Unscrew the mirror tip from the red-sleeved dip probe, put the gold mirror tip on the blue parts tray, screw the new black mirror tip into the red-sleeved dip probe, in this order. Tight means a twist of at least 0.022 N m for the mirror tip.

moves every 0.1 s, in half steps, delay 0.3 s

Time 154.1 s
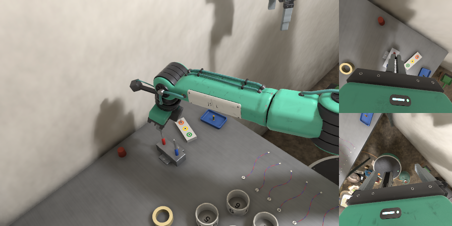C548 R565634458501600499493501600110e618560534 L473678398478596519565500576005e566617340

L505500498499530502500
hold
L506500496500502500500
hold
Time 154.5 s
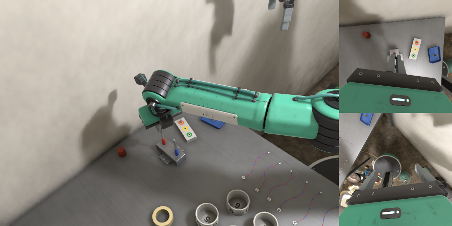C548 R566634458501600499493501600110e618560534 L473678398488596527591500542005e566620345

hold
L506500496500498500510
hold
hold
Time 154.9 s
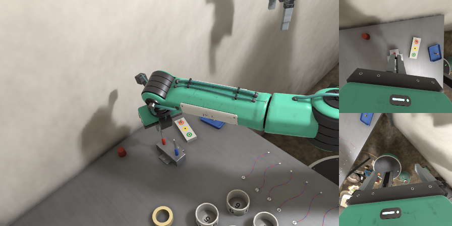C548 R566634458501600499493501600110e618560534 L473678398488596527592500540005e566621346

hold
L503496497500494500500
L503496497500470500500
L505496498500442500500e499480471
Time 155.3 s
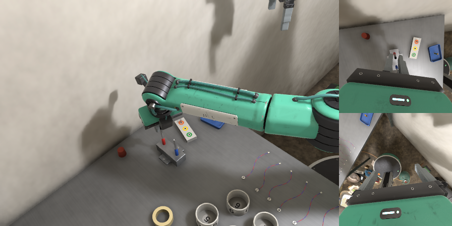C548 R566634458501600499493501600110e618560534 L473679398488596527592500540015e566621346

L505494498500420500500
L504494500500406500500
L502496501503400499500
L503498499503398499500e502480540
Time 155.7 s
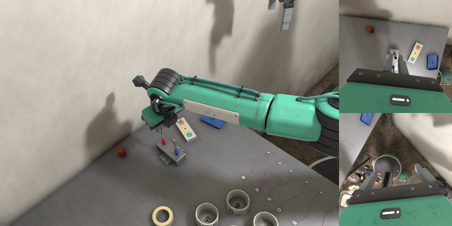C548 R566634458501600499493501600110e618560534 L473679398479596520568500573015e566616340

L503498499501398498500
L504498500500400500500
L505500498500412500500
L504498495500428500500
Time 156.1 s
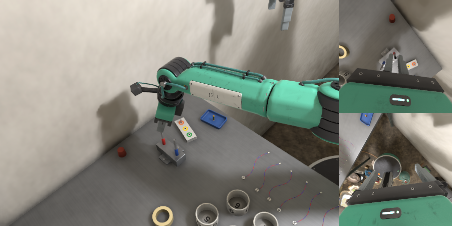C548 R565634458501600499493501600110e618559534 L473678398471596499498500600015e567611347

L503498497500452500500
L505498498500474500484
hold
L506498496502498501500
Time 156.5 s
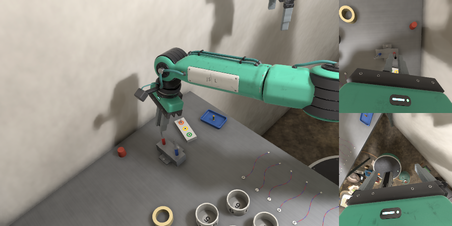C548 R565634458501600499493501600110e618560534 L473678398475596485448500586015e568615359

hold
L504498500500504500500
L504498500499528502500
L504498500499556502500e491474440
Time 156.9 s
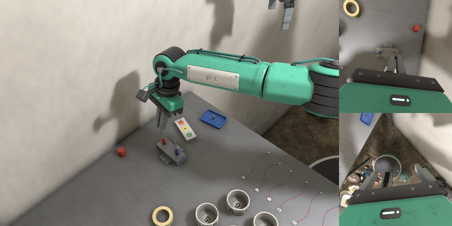C548 R566634458501600499493501600110e618559534 L473678398477596483442500581005e569617363

L504498500502584501500
L504498500500604500500
L504496500500610500500e496506444
R503498499 L504496500497608501500
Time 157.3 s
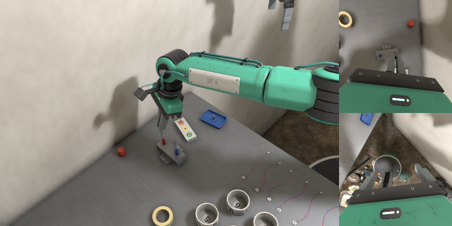C548 R566634458501600499493501600110e618560534 L473678398472596490468500595005e567613355

L504496500497604501500
L503496499499600502500
L503498499499588502500
L503498499499570502500
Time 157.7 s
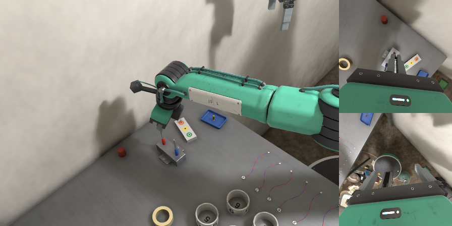C548 R565634458501600499493501600110e618560534 L473678398475596514549500587005e566613341

L505498498501544503500
L505498498501518503500
hold
hold
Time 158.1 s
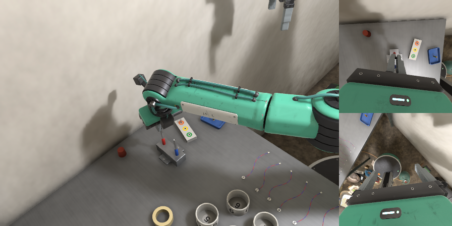C548 R566634458501600499493501600110e618560534 L473678398488596526590499544005e566620346

L505498498500500500510
hold
hold
L503498497500480500500
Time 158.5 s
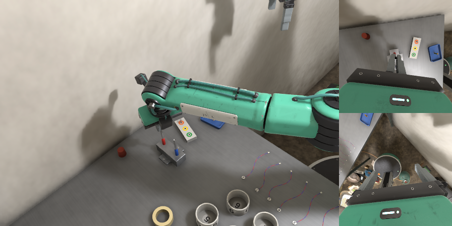C548 R565634458501600499493501600110e618560534 L473678398489596527592500540014e566621347

Re494500498 L503498497500454500500e498484473
L504496495500430500500
L505494498500412500500
L504496500502404501500e500474504
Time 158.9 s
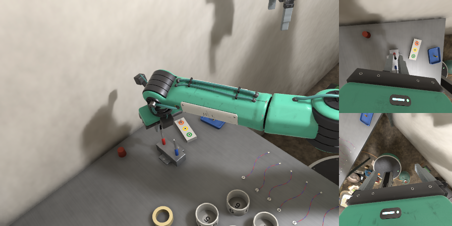C548 R565634458501600499493501600110e618560534 L473679398486596525587500550015e566621346

L503496499502400501500
L503498499503396499500
L504498500503396499500e502498572
L503498497501406498500
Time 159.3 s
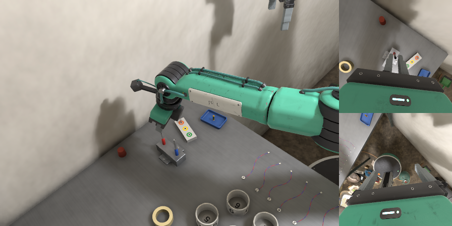C548 R566634458501600499493501600110e618559534 L473678398473596510536500593015e566614340

L503496497500420500500
L505498498500440500500
L506500496500464500500
L506500496500482500485
